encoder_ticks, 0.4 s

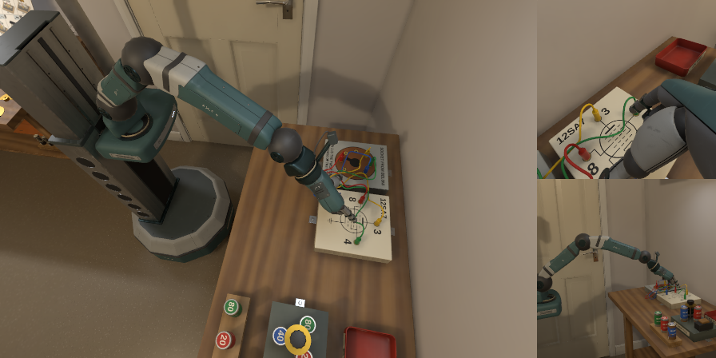R joints 19 43 70 24 66, 788 -217 924, 53 40 -75, 37 -90 -22, 72, tips 15 -13 123, 15 105 124, 7 44 74. Torso joints 491. Base. Camera 675 -560 1556, -13 50 -85, 98 17 -5
2269,2534,2845,2324,2799,72,15,-13,123,15,105,124,7,44,74,491,0,0,2048

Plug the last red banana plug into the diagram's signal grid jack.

2288,2475,2841,2467,2846,72,15,-12,123,15,105,124,7,44,75,491,0,0,2048
